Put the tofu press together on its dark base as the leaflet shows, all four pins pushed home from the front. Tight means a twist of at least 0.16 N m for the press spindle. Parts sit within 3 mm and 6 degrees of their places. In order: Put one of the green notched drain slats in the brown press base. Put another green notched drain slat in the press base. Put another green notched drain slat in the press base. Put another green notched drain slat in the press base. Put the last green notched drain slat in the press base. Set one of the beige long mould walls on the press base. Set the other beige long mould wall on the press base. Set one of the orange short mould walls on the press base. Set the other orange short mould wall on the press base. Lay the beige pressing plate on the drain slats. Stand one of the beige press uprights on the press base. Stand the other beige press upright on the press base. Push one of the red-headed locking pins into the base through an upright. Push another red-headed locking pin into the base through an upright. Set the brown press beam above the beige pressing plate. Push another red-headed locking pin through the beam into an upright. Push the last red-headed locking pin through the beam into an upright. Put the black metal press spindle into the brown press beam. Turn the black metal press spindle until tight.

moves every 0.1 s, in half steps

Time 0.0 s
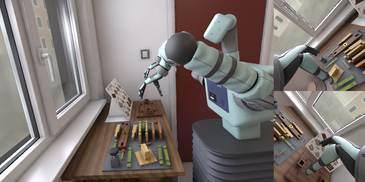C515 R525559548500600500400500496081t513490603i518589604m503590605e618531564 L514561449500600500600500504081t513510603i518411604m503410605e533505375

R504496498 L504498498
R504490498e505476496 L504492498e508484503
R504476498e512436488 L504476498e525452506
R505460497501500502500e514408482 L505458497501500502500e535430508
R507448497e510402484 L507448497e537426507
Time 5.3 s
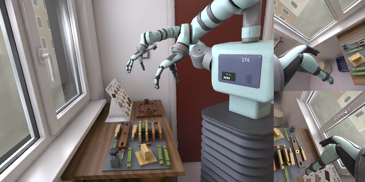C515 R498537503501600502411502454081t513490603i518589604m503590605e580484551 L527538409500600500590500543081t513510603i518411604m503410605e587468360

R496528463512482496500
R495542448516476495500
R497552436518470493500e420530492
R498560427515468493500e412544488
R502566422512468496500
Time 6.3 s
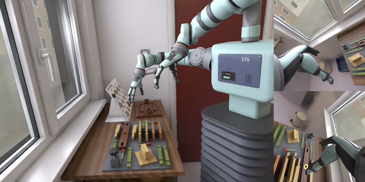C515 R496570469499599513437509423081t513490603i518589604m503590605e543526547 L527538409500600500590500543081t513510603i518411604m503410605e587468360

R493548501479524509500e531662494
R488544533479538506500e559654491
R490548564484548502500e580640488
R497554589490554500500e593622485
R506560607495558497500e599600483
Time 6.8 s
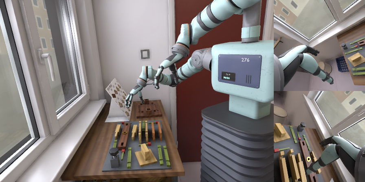C515 R493585485498600498410497456081t513490603i518589604m503590605e561566545 L527538409500600500590500543081t513510603i518411604m503410605e587468360

R520558615499558493500e598578481
R529552610504552492500e589558480
R535544595505544493500e575540481
R532532572505534493500e556526486
R525520544505520496500e531514491
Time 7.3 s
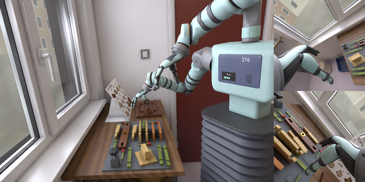C515 R501598511504600499400504497081t513490603i518589604m503590605e584581540 L527538409500600500590500543081t513510603i518411604m503410605e587468360

R511506517503508498500e512506496
hold
hold
hold
hold
hold
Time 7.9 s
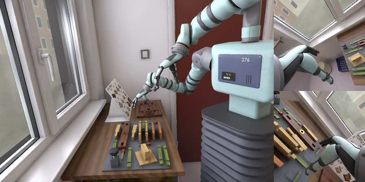C515 R501599513505600500400505499081t513490603i518589604m503590605e586582539 L527538409500600500590500543081t513510603i518411604m503410605e587468360

R503494498
R505492496
hold
hold
R504508499 L505490481500512500500
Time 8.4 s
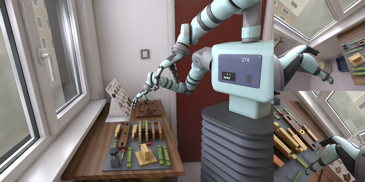C515 R502599512505600500400505499081t513490603i518589604m503590605e586581539 L527538409500600500591500542081t513510603i518411604m503410605e587468360

R504522499 L506482459500526500500
R503542498501500502500 L509472437500538500500
R502562496 L511466420500550500500
R503574498 L512462412500556500500
R503580500 L510462410500558500500
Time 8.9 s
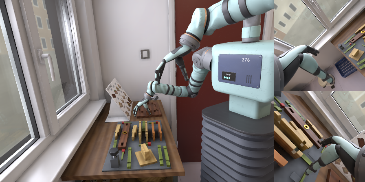C515 R502616512504600500400504499081t513490603i518589604m503590605e591586535 L529530389500600500600500499081t513510603i518411604m503410605e598476334

R503568500 L509460411500558500500
R501548502 L509460411500558500500
R501534502 L509460411499560498500
R503522500 L510462413499558498500
R502510499 L507466423500552500500
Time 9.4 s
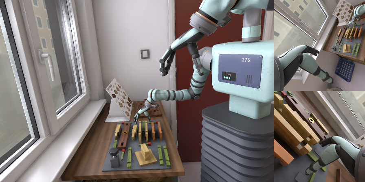C515 R502627512504600500400504499081t513490603i518589604m503590605e594588531 L531519364500600501585500447081t513510603i518411604m503410605e612490316

L506472437498542501500
L507480454498532501500
L506486472500522500500
L504490486499510498500
hold
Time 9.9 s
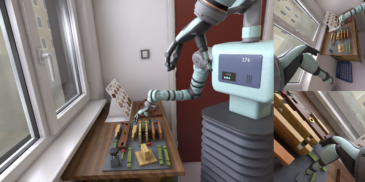C515 R502627512504600500400504499081t513490603i518589604m503590605e594588531 L531516355500600500571500430081t513510603i518411604m503410605e612494315

hold
hold
hold
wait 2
R501498502 L506496501
hold
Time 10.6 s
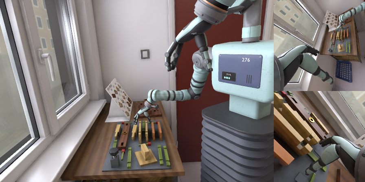C515 R502628512504600500400504499081t513490603i518589604m503590605e594588531 L532515355500600500571500430081t513510603i518411604m503410605e612494315

R501496502 L503496500
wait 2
Rt500512501i500498500m500487500
Rt499519502i501489503m500481501
Rt499524501i501481503m500482500
Rt500521499i500481502m500485500
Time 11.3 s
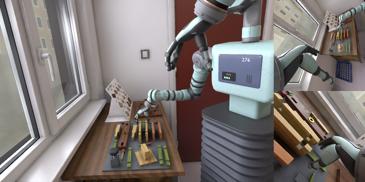C515 R502627512504600500400504499057t512507605i519579607m503573606e594588531 L532515355500600500571500430081t513510603i518411604m503410605e612494315

Rt501514499i499486500m500486499
Ri499490499m500489499
Ri500491499
Ri500493498m500497500
Ri500496499
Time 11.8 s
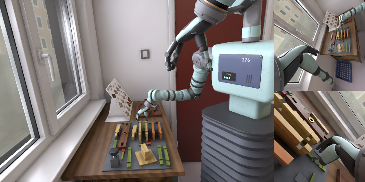C515 R502627512504600500400504499026t513520604i518559606m503558605e594588531 L532515355500600500571500430081t513510603i518411604m503410605e612494315

hold
hold
hold
R503512500
R503526500
R503526500
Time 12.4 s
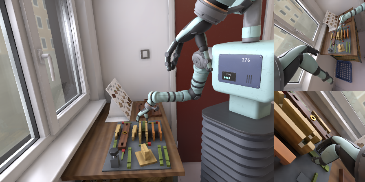C515 R502631512504600500400504499025t513521604i518558606m504558605e595589530 L532515355500600500571500430081t513510603i518411604m503410605e612494315

R503518500
R503508500
hold
hold
Rt500506500i500496500m500496501
Rt499508499i501493498m500493497
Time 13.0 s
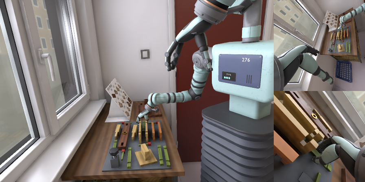C515 R502634513504600500400504499020t513523604i518556606m504556606e595589530 L532515355500600500571500430081t513510603i518411604m503410605e612494315

Rt500510498i501493498m500493497
Rt500510498i500493498m500493497
Rt501510498i500493498m500493497
Rt500511497
Rt499512497
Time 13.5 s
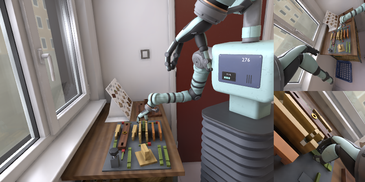C515 R502634513504600500400504499012t512527604i519551604m503551603e595589530 L532515355500600500571500430081t513510603i518411604m503410605e612494315

Ri499494498
hold
hold
R503478500
R503456500
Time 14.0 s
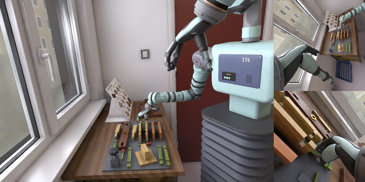C515 R502631513504600500400504499012t511527605i519551604m503551603e595589530 L532515355500600500571500430081t513510603i518411604m503410605e612494315

R502434499
R502416503500502500500
R506416523499518498500
R510428548498536494500e487496506
R513444564499548493500
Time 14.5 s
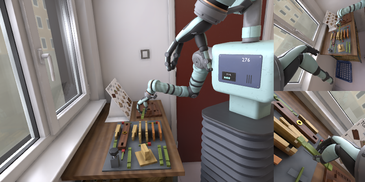C515 R503611520507600498402507518012t511527605i519551604m503551603e593586534 L532515355500600500571500430081t513510603i518411604m503410605e612494315

R516458574499554493500
R516470582498556491500
R519480585498556491500
R519490585497556492500
R517500586497556492500
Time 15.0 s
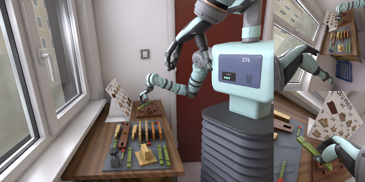C515 R508605542511599490425515564012t511527605i519551604m503551603e590586535 L532515355500600500571500430081t513510603i518411604m503410605e612494315

R517512586495556494500
R519524582495558494500
R519534579495558494500
R518540578493556495500
R519544575495556497500
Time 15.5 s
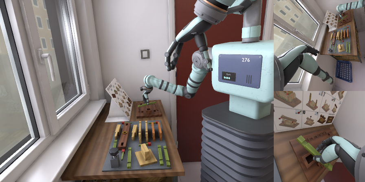C515 R512613564508597478470523592012t511527605i519551604m503551603e586586533 L532515355500600500571500430081t513510603i518411604m503410605e612494315

R518546570495554497500
R515546554496542498500
R511542537497528500500
R508536519500514500500
R504526505
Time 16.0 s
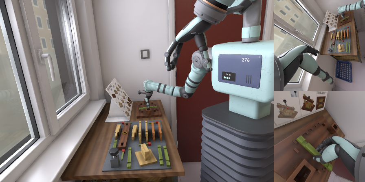C515 R515625575502596473497527596012t511527605i519551604m503551603e583586533 L532515355500600500571500430081t513510603i518411604m503410605e612494315

R503512500
R503502500
hold
hold
hold
R502500499497502502500
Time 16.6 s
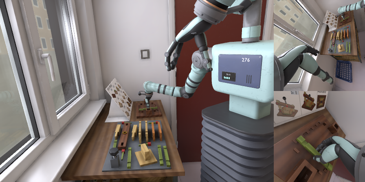C515 R515627575502596473497527596012t511527605i519551604m503551603e583586533 L532515355500600500571500430081t513510603i518411604m503410605e612494315

R502504499494504505500
R502504499
R503502500
R502500499
R499498498
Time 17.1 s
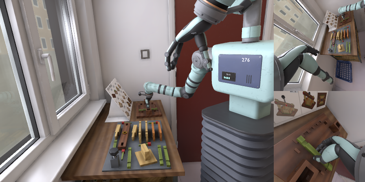C515 R514628575500596471498529596012t511527605i519551604m503551603e583586533 L532515355500600500571500430081t513510603i518411604m503410605e612494315

R500498500
R503498500500500503500
R504498502
R502498503
R501496502504500502500
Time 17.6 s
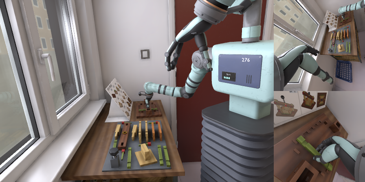C515 R514629575498596471498529596012t511527605i519551604m503551603e583586533 L532515355500600500571500430081t513510603i518411604m503410605e612494315

R502496499510500503500
R503498498511500501500
R503498495513500500500
R502498496513500500500
R502498496510500500500
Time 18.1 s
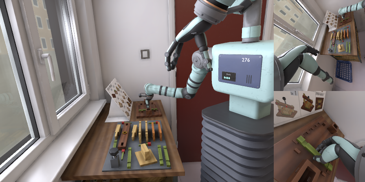C515 R514629575498598482498518598012t511527605i519551604m503551603e586587532 L532515355500600500571500430081t513510603i518411604m503410605e612494315

R503498498510500500500
R503498498510500500500
R503498498506500501500
R503496498
hold
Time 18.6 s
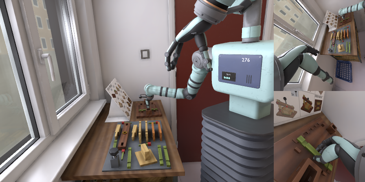C515 R515629574498599487498513599012t511527605i519551604m503551603e587588531 L532515355500600500571500430081t513510603i518411604m503410605e612494315

hold
Rt502495500i500503500m500503500
Rt503494500i499503500
Rt505494500i499503500m500504500
Rt502494500i499503500m500504500
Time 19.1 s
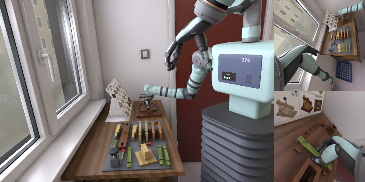C515 R515629574498599487498513599021t515521605i518554604m503554603e587588531 L532515355500600500571500430081t513510603i518411604m503410605e612494315

Rt499499500i500505500m500503501
Rt498502500i500503501
Rt498503500m500500501
Rt499503500i500499501m500499501
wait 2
Rm500500501
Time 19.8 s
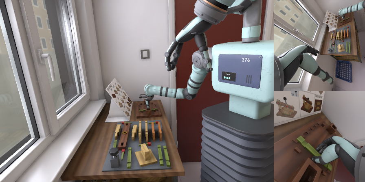C515 R515629574498599487498513599021t513523605i518556605m503556605e587588531 L532515355500600500571500430081t513510603i518411604m503410605e612494315

hold
R503494500e502496506
R503478500
R502456499
R497432487500494500500
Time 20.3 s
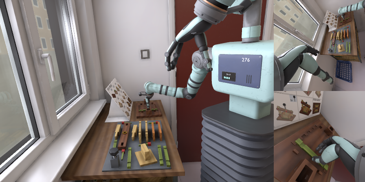C515 R514623574498599487497513599021t513523605i518556605m503556606e587587532 L532515355500600500571500430081t513510603i518411604m503410605e612494315

R495414471502486499500
R488418440503474500500e490506487
R480434411503466500500e490512477
R477458391502462499500e487518467
R474478380502462499500e485520461
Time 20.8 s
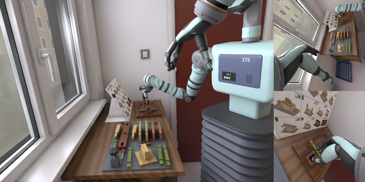C515 R509606552501599490469510595021t513523605i518556605m503556606e584590527 L532515355500600500571500430081t513510603i518411604m503410605e612493315

R471486377500462500500e483518460
R472488374500462500500e480516462
R473492376500462500500
R471496377500462500500
R473502376500462500500
